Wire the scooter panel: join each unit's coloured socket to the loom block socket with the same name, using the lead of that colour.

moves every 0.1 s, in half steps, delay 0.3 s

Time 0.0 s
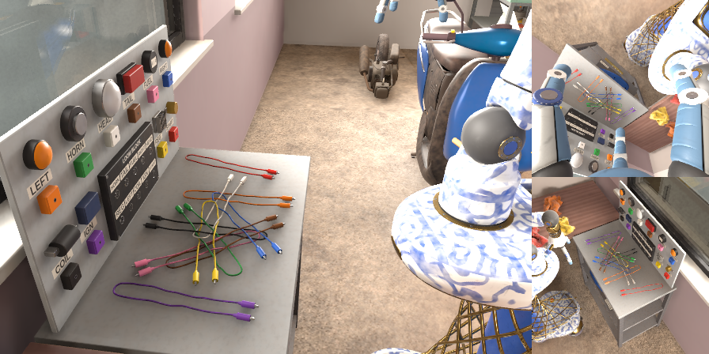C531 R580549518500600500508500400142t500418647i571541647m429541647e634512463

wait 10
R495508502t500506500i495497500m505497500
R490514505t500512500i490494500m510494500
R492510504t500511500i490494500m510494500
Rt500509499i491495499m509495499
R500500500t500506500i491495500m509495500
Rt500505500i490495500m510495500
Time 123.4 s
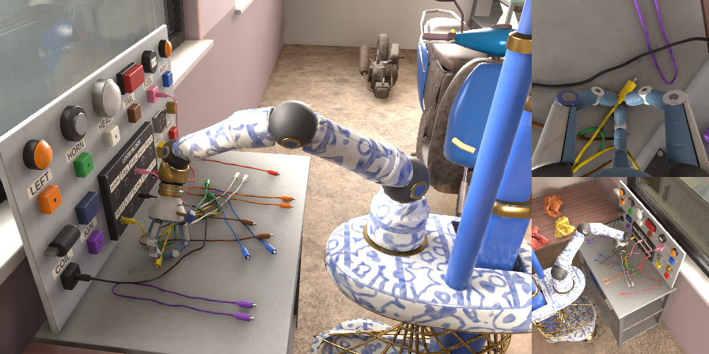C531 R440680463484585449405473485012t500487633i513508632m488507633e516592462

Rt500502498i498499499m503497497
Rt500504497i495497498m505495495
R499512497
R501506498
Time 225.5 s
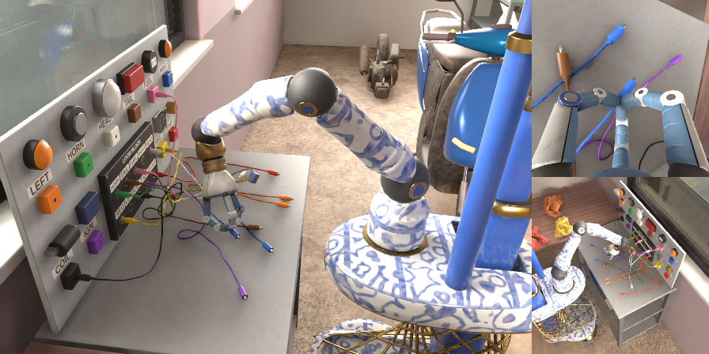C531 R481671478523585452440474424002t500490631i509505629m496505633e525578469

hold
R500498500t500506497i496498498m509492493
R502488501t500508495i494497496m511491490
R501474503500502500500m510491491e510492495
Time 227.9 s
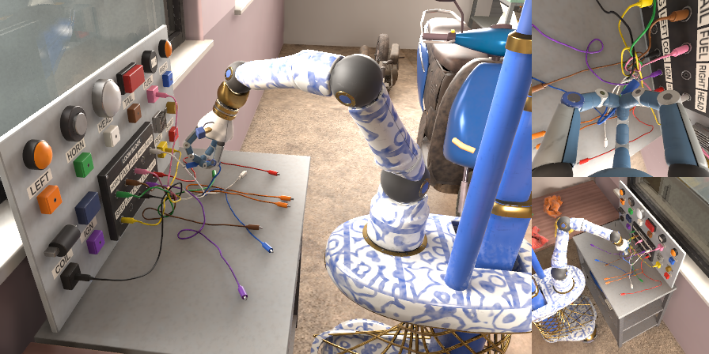C531 R458641510453588497457480588000t500492633i508502629m497506634e543568455

R438516525494522511500e455532507
R442516520e452530515
R450516514499500502500e458528517
R461514508
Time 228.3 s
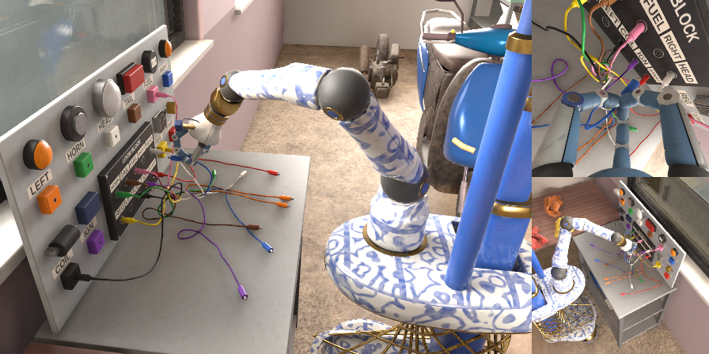C531 R447643517443582507492485599000t500492633i508502629m497506634e535575453

R473510503
R482506502t500509494i492498496m513488488
Ri493499496m512488489
hold
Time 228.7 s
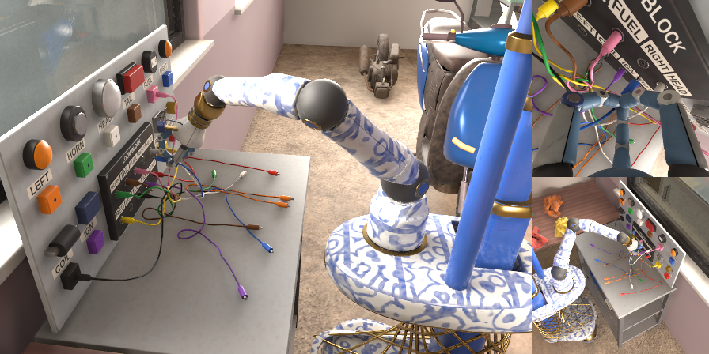C531 R437646519442581508493486599000t500492633i508502629m497506634e527580456

Rm513488488
hold
hold
Ri492498495
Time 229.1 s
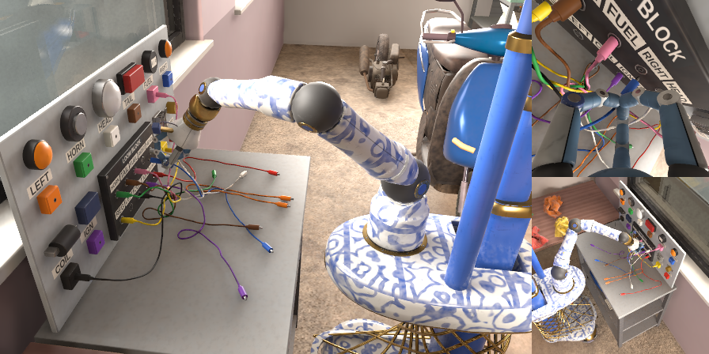C531 R435647519442581508493486599000t500492633i508502629m497506634e527581457

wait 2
R496498501503496497500
R494496500504494495500
R492498499505494493500
R492498499506494496500
R490498499503494497500
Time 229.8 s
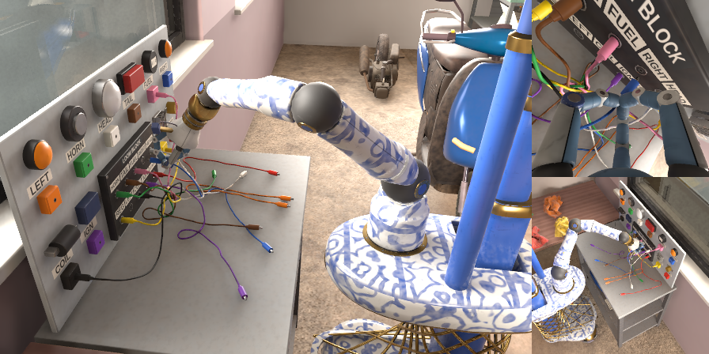C531 R434646519443582508490484598000t500492633i508502629m497506634e526581457

R492498499
R493498502500500500500
R493500502
R490500503500500506500
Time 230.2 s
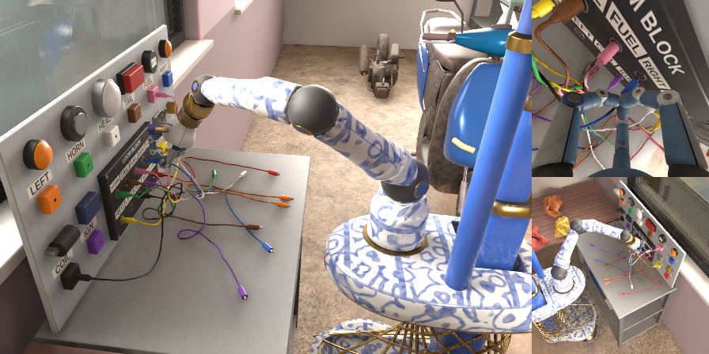C531 R433646519445583508487482597000t500492633i508502629m497506634e524583458

R489500502500500511500
R487500500502500511500t500511492i491498494m515487486
R487500500503500510500t500512491i489497493m516486484
R489500500t500513490i488496491m517486482
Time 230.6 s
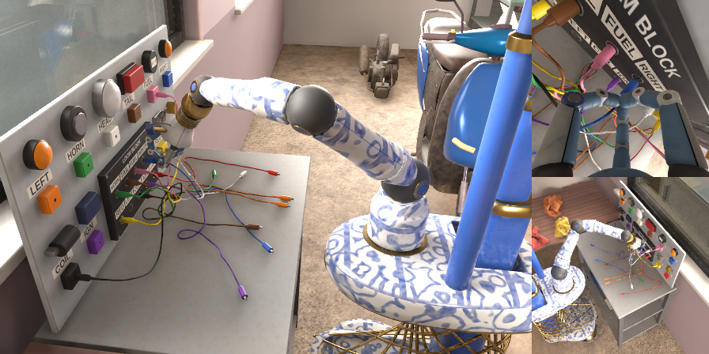C531 R431646520442581508488482598000t500492633i508502630m497506634e524582458

hold
hold
R485502501501500504500
R480502502500500506500
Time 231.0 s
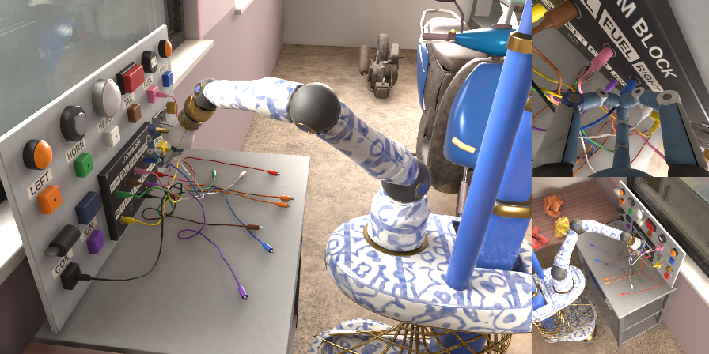C531 R431646520439579509488480597000t500492633i508502629m497506634e525582458

R477500500500500506500
R478500501
R478500501
hold
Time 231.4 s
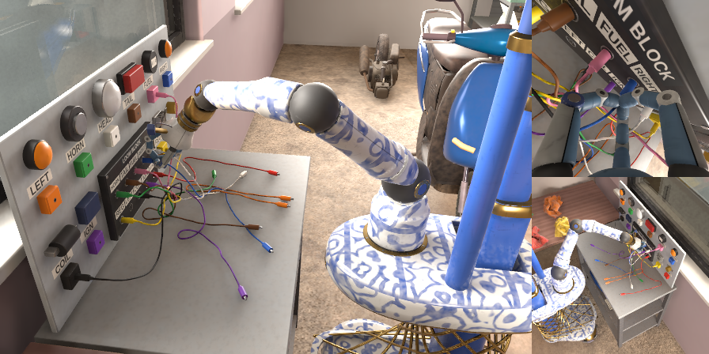C531 R430646520437577509489480597000t500492633i508501629m496506634e525582458

R489500500
R498500499
R503500499
R506500500e502502494
hold
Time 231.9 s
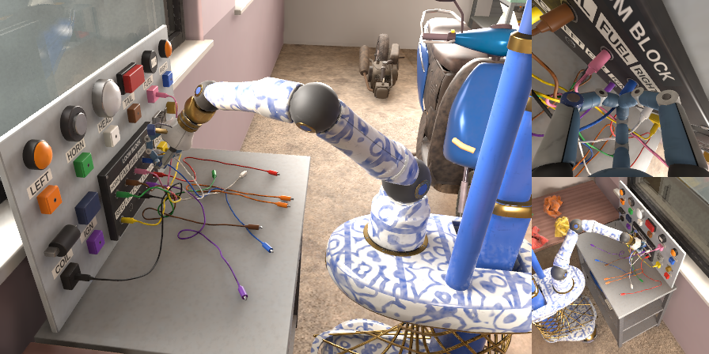C531 R430646520437577509489480597000t500491633i508501629m496506634e526581458

Rt500510493i492499495m514488487
R503498499t500511492i491498494m515487486
Rt500512491i489497492m516486484
Rm517487483
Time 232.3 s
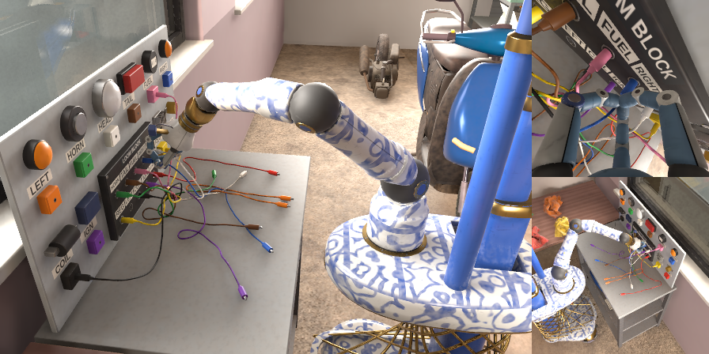C531 R430646520436577509489480597000t500492633i508501630m497506634e526581457

R504498499t500508493i492499495m511490488
Rt500499497i500503499m500497494
Rt500493499i505506502m492501497
Rt500492500i505506503m490502498
Rt500493501m489502501
Rt500497500m495501501
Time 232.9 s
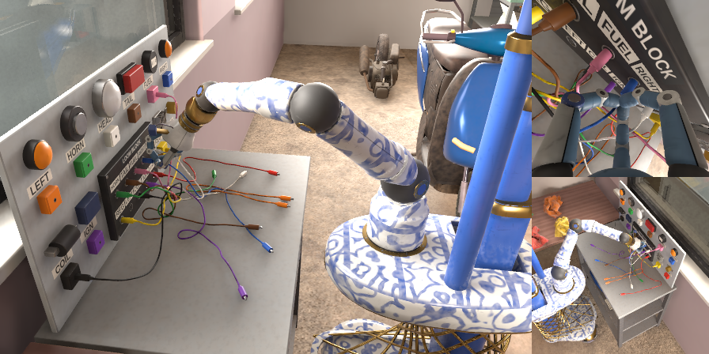C531 R430646520436577509489480597002t500490632i509504630m495506632e526581457

hold
Rt500501500m501500500
hold
R504496499
R513488498
R524478498503498499500
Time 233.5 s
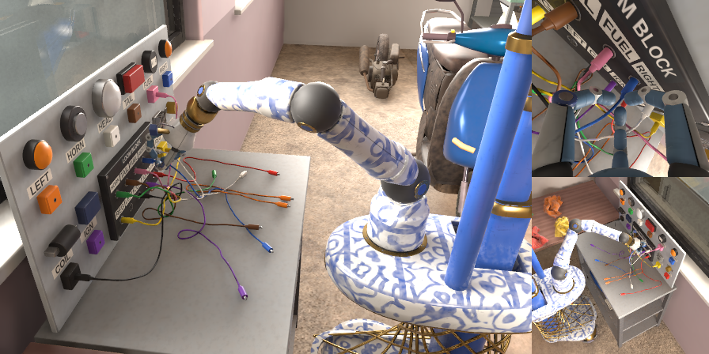C531 R431646520436577509489480597015t500484632i513508633m486508632e526581457

R542466496510486491500
R557454495517470483500
R563454497524454475500
R560464498528442468500e518478515
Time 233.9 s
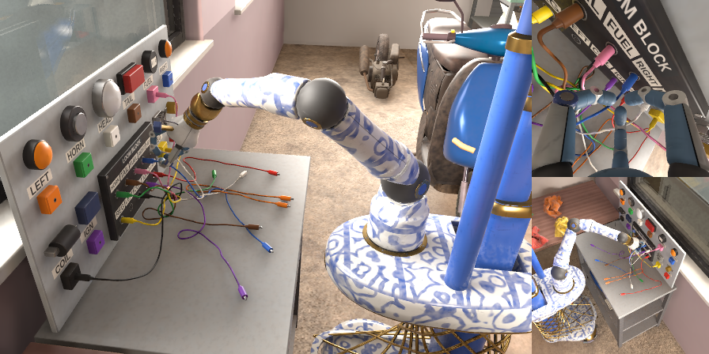C531 R436642519438578509485477596015t500485633i513508633m487508632e531577456

R559474500527434465500e510484519
R563480503525430466500e510484525
R564486506522428468500e509484529
R562494505517426470500e506486530
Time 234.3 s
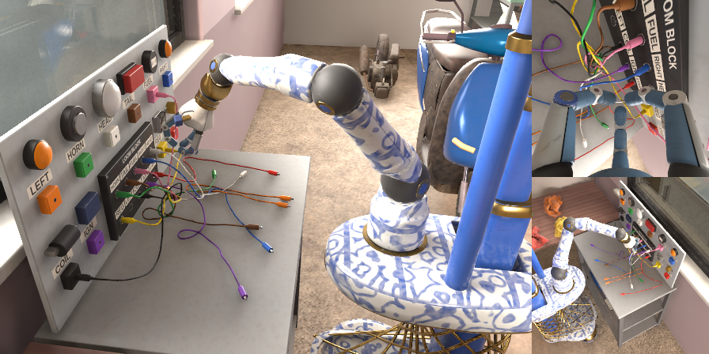C531 R447634518450587504450468580015t500485633i513508633m487508632e536572458

R562502505513426471500
R564508506510424472500
R561512507507424473500
R561518507503422473500e494498528
